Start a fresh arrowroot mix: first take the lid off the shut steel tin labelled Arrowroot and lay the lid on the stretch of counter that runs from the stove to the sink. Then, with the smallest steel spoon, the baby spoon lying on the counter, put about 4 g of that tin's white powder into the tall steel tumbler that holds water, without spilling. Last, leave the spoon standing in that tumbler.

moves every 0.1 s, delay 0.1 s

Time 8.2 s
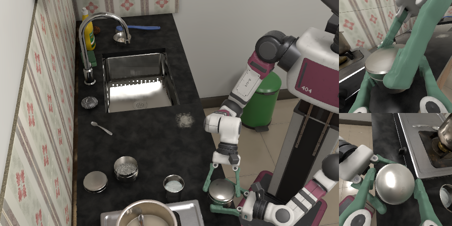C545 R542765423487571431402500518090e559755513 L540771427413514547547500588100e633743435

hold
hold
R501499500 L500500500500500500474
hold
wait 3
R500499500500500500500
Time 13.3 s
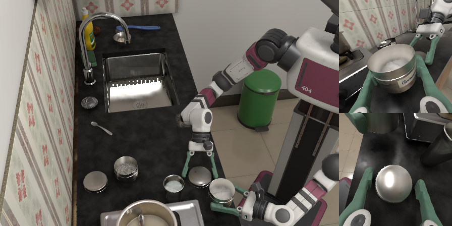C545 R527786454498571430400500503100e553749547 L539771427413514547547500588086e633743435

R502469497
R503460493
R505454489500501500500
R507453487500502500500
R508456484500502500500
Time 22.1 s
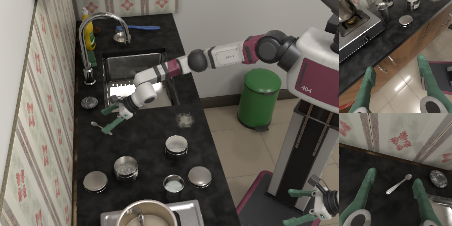C545 R432774512420559491489500599089e526722546 L591759407430567526534500594100e671751424

R494514520500515500500
R498510512500509500500
hold
hold
hold
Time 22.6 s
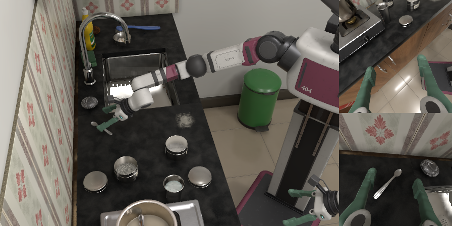C545 R429779520420559506508500600089e525723539 L591759407430567526535500594100e671751424

R501504501500501499500
R502509501
R503513501500502500500
R503515501
R502513501500501500500
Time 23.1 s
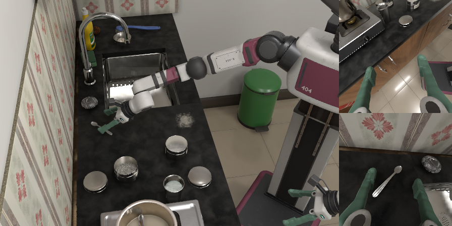C545 R430783520420560508510500599089e525724537 L591759407430567526535500594100e671751424

R501510501
R501506500
R500503500
R500502500
hold
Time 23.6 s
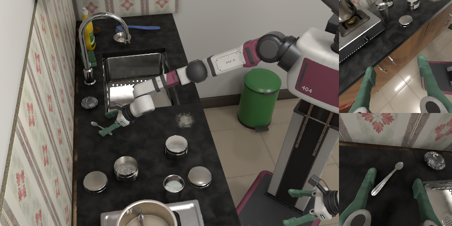C545 R431787520420560509511500599089e525725533 L591759407430567526535500594100e671751424

hold
R500502500500500500460
R500502500500500500490
R500502500500500500490
R500502500500500500490
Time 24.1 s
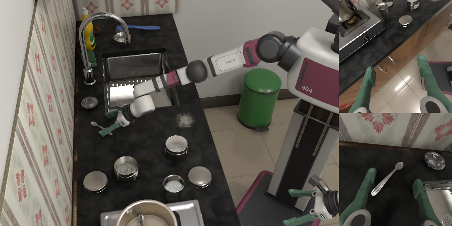C545 R431787520420560509511500599089e525725533 L591759407430567526535500594100e671751424

hold
R500502500499500499460
R499502500499500499490
R499502500500500500460
R499502500500500500460
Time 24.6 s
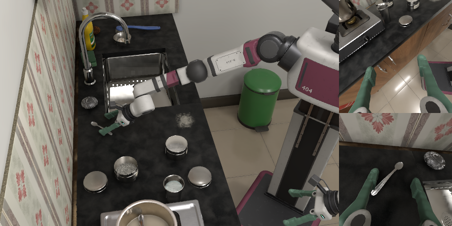C545 R431787520421560509511500599079e525725533 L591759407430567526535500594100e671751424

R499502500500500500490
R500503500500500500490
R500503500500500500490
R499503500499500500460
R499503500499500499490
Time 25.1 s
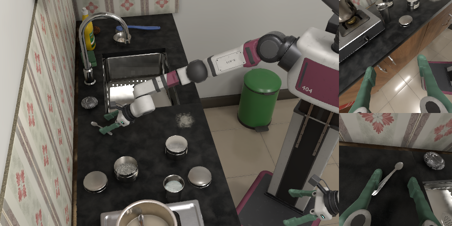C545 R431787520420559509511500599063e525725533 L591759407430567526535500594100e671751423

R499503498500500499460
R499503497500500500460
R499503498500500500460
R499503499499500500490
R500503501499500500467
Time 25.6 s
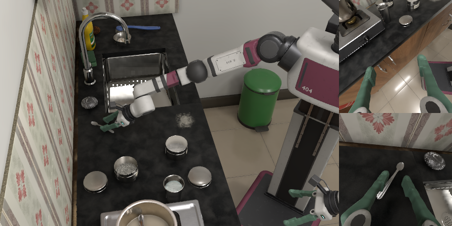C545 R431787520420560509511500599030e525725533 L591759406430567526534500594100e671751423

hold
hold
hold
R500502499 L499501499
hold
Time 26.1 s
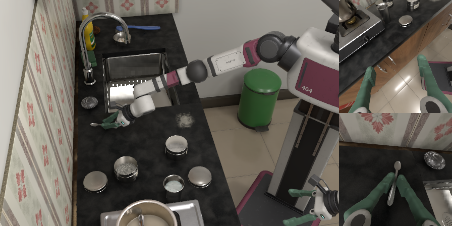C545 R431787520420559509511500599006e525725533 L591759407430567526535500594100e671751424

R499502500
L499500500
R499501500
R499497500
R499492500 L500500500
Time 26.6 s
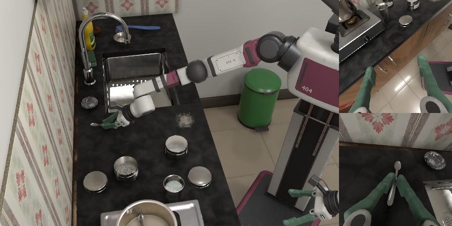C545 R431787520420560509511500599006e525725533 L591759407430567526535500594100e671751424

R500483501
R501477500
R501481500
R501488500
R500494499
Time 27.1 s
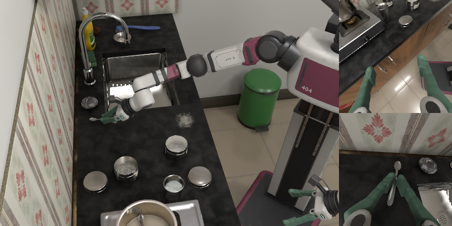C545 R431778520420560509511501599005e525723540 L591759407430567526535500594100e671751423

hold
hold
R500500501 L500500500
hold
R501499500
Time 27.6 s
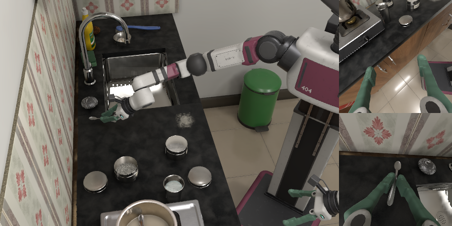C545 R431778520420560509511500599005e525723541 L591759407430567526535500594100e671751424

R504497499500498498500
R510494498500495496500
R519489497500491494500
R528484496500487492500
R533481494500486489500
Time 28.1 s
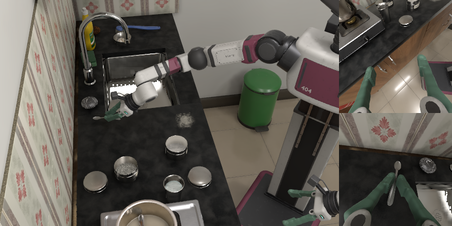C545 R437774519424565501501500600005e527721548 L591759407430567526535500594100e671751424

R536480491501485488500
R537482489502485487500
R537485489502486487500
R536489489502486487500
R536492489503486487500
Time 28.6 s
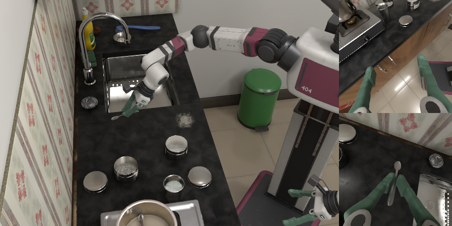C545 R455765515440579486477499597005e529706563 L591759407430567526535500594100e671751424

R535494489504486487500
R534494488505485488500
R534494487505486488500
R534494488506486488500
R534494487506486489500
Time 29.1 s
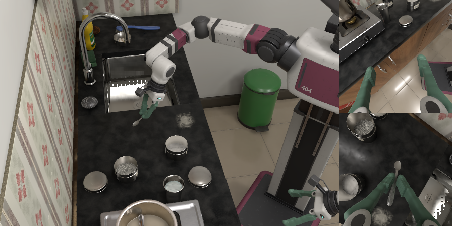C545 R476761508467592481450500586005e529697566 L591759407430567526535500594100e671751424

R533494485507486489500
R533494484508486490500
R533495484508486490500
R533495484509486490500
R533496483509486491500
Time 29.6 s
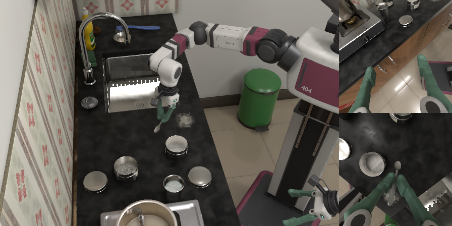C545 R494758500489599489429500570005e527701561 L591759407430567526535500594100e671751424

R533501483509486492500
R531508483509487492500
R522520488507491495500
R511529494504495497500
R504530498
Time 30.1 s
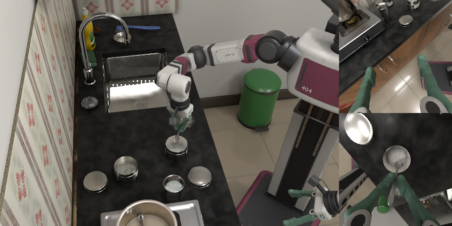C545 R509764492503600503415501553005e525719547 L591759406430567526534500594100e671751424

R500526499
R498521498
R498516497499500502500
R498511496493500505500
R498506496487500508500
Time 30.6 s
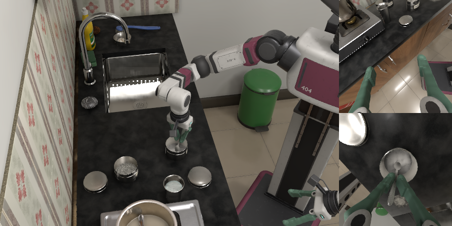C545 R509776491502600502415501552006e530728544 L591759407430567526535500594100e671751424

R497505495484500510500
R496504494483500510500
R497500495484500509500
R499494498484500510500
R501487502484500510500
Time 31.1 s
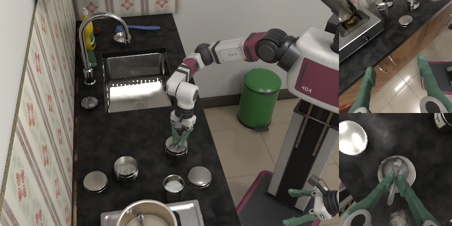C545 R507778488484595473415500552006e534724558 L591759407430567526535500594100e671751424

R503483505484500510500
R504482506484500509500
R504483506485500508500
R504488504489500507500
R503493502493499504500
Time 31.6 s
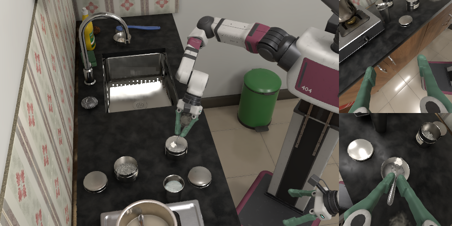C545 R509769492468579448415500552006e536702573 L591759407430567526535500594100e671751424

R501497500
R500499500
hold
hold
hold
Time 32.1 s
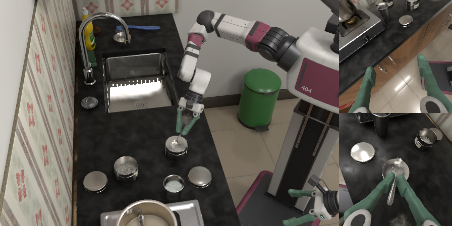C545 R510768492467576445414500552006e535696574 L591759407430567526535500594100e671751424

hold
hold
R500500500
hold
R500500499
R500499497500498500500
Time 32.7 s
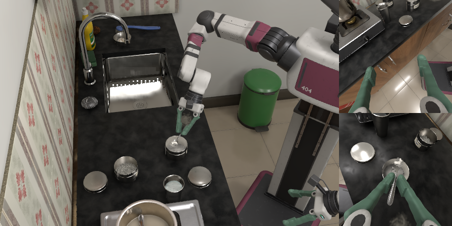C545 R510768492467576445414500552006e535696574 L591759407430567526535500594100e671751424

R498497494500495500500
R496494489500491500500
R495492485500487501500
R494491482499485501500
R493490479499483500500
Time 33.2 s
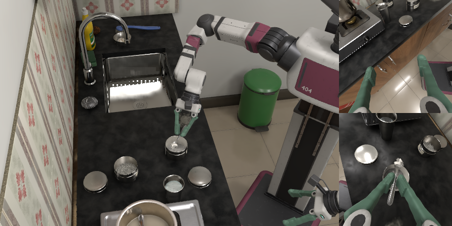C545 R509766488473577442410500543006e535701573 L591759407430567526535500594100e671751424

R493490477500482500500
R493490477500482501500
R493490477500482501500
R493492477500482501500
R493495476500482501500
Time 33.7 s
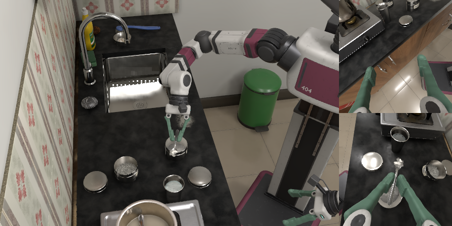C545 R504760475496576436400501507006e533715564 L591759407430567526535500594100e671751424

R493498475500483500500
R493500475500483500500
R494500475500483501500
R494500475500483501500
R493500475500482501500
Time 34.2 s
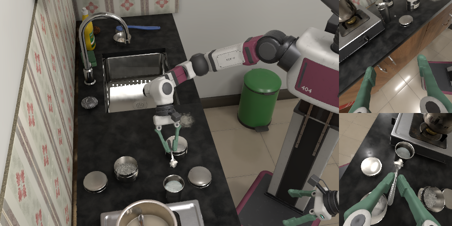C545 R501759462516576437403501476006e527726542 L591759407430567526534500594100e671751424

R493500474501482501500
R494500475501484501500
R495500478500486501500
R496500482500489501500
R497500489501492500500
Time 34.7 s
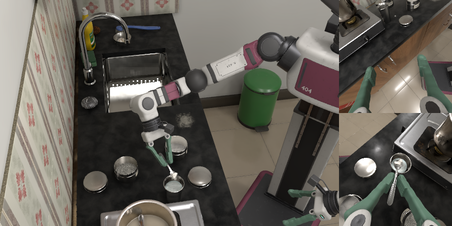C545 R498759448535576445416500446006e523722515 L591759407430567526534500594100e671751424

R498500494501496500500
R499500498500499501500
hold
hold
hold
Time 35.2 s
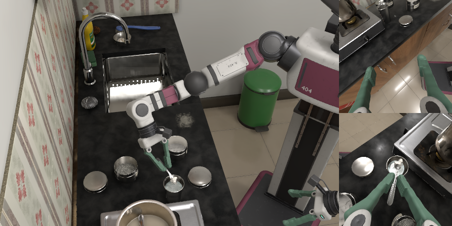C545 R497759443541576450422500437006e522718507 L591759407430567526535500594100e671751424

hold
hold
R500499500500500502500
R501499500499500505500
R502499501498500509500
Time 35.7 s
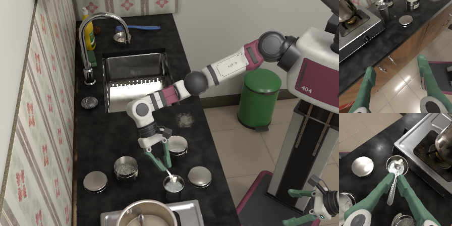C545 R497759444539577450422499437006e522718508 L591759407430567526535500594100e671751424

R503499501497501513500
R504498501497501515500
R504498500497501516500
R504498500498500517500
R504498500498499517500
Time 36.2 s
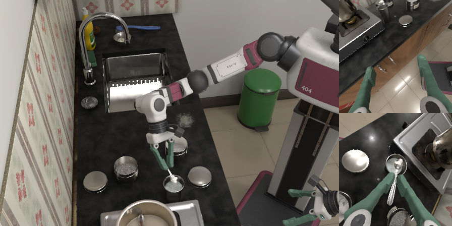C545 R498758444518582446424477439006e524726519 L591759407430567526535500594100e671751423

R503499500499499517500
R503499499500499517500
R504499499500498517500
R504499499500497517500
R503498499501497517500
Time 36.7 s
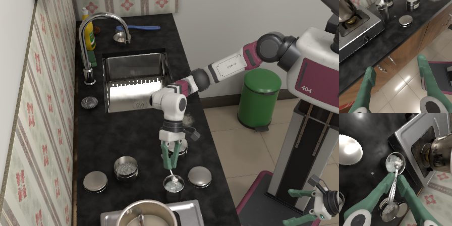C545 R500758444491583445438452438006e527730526 L591759407430567526535500594100e671751424

R503499499502497516500
R504499499503496516500
R504499499503496517500
R503499499503495516500
R503499498504495516500
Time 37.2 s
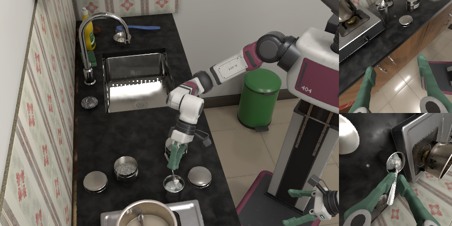C545 R502757443471579446458439433006e531735528 L591759407430567526535500594100e671751424

R502500499505495515500
R502500499505495513500
R502499499503496510500
R501499499502497506500
hold
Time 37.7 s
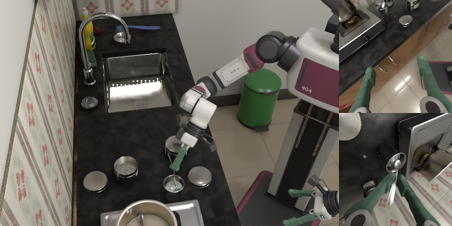C545 R503757442455572448482435426006e535740526 L591759407430567526535500594100e671751424

R500500500500500501500
hold
hold
hold
hold
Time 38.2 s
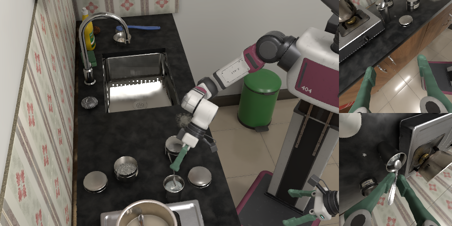C545 R503757442453571448486436425006e536740526 L591759407430567526535500594100e671751424

hold
hold
hold
R500495500501501499500
R500490501501502497500
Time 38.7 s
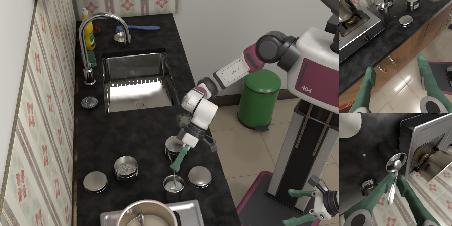C545 R503757442453571448486436425006e536740526 L591759407430567526535500594100e671751424

R500487508502506494500
R500488517504509491500
R499491524505511488500
R499496528506512487500
R499499529506513488500
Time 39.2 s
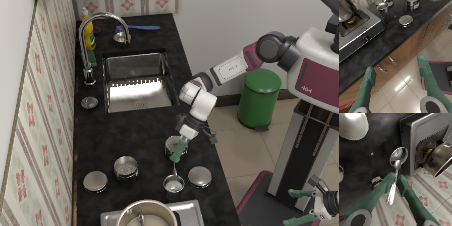C545 R503751449457580458468443424006e529733526 L591759407430567526535500594100e671751424

R500500529506513488500
R500502529507513488500
R499503529507513488500
R499504529506513488500
R500505530506513488500
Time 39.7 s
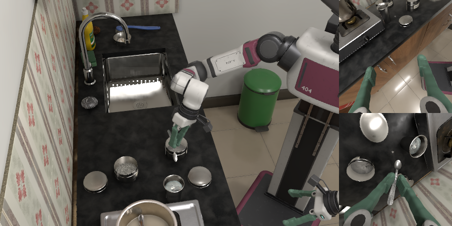C545 R503751465469592477439462430006e524724532 L591759407430567526535500594100e671751424

R500505530507514489500
R499505529507514489500
R499505529507513489500
R499506529507513490500
R499512528506514491500
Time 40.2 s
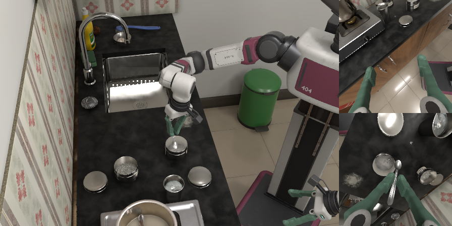C545 R502754481487599495417486446006e523718539 L591759407430567526535500594100e671751424

R500521526506512491500
R500528517504508494500
R500532506
R500530500501501501500
R501524497502500501500
